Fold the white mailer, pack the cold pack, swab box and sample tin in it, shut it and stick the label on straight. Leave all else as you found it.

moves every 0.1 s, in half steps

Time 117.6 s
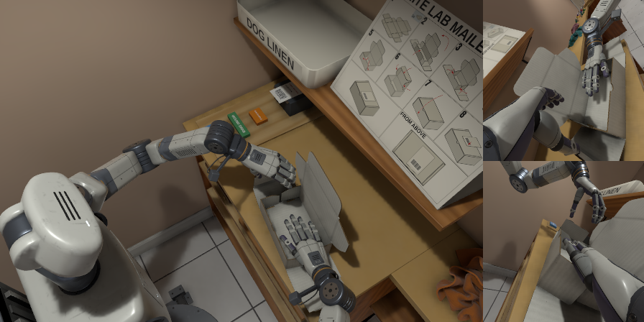C555 R520775355475588540480454587030t556604574i527643597m504653602r483642601l460623585e516739238 L506738398534593512416524550089t515505624i521402625m504401625r488401622l472402606e402737423

Rt501500500 L510496530501532476500i500499500l500498499
Rt500500501 L510498530501532476500
L510498530501532476500
L510502530501532476500
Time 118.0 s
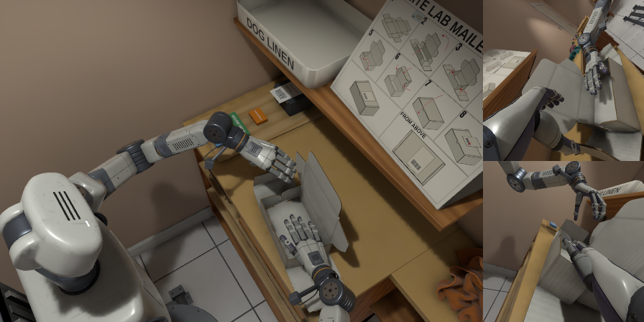C555 R520775355475588540480454587030t556604575i527643597m504653602r483642601l460623585e516739239 L507737403550586504434536566090t515505624i521401625m504401625r487401622l473402605e397738424

Rt501499500r500499500 L508508532497532478500t500501500m500499500r500499500
Rr499503496 L506520532491532478500
Rt501500500 L501534531485530481500
Rt500501500 L498546529478528483500
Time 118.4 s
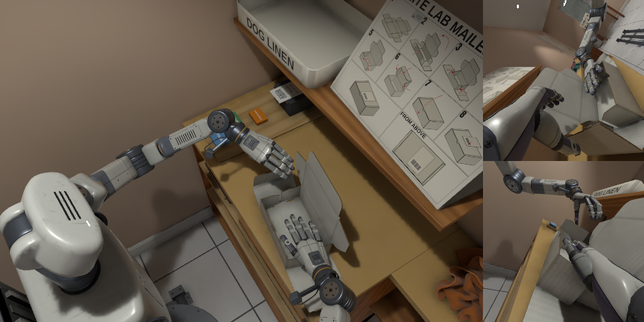C555 R520775355475588540480455587030t556604574i527643597m504653602r482642602l460623585e516739239 L508740408562578487455549575091t515506624i521401625m504400625r487400622l473402605e396742422

L497562520475526483500
Rr500503496 L501578508472524484500
Rt501499501 L507588498474520488500
Rt501499501 L513588487480512493500
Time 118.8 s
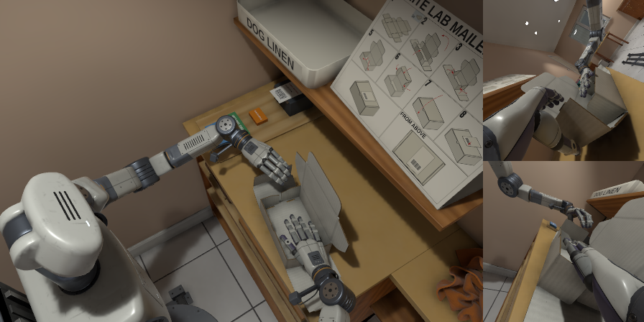C555 R520775355475588540480455587030t556604574i527643597m504653602r483642601l460623585e516739239 L508754409565567464471565570091t515506624i521401625m504400625r487400622l473402605e399749414

Rt500499501 L513568483488506496500
L509538489
hold
hold
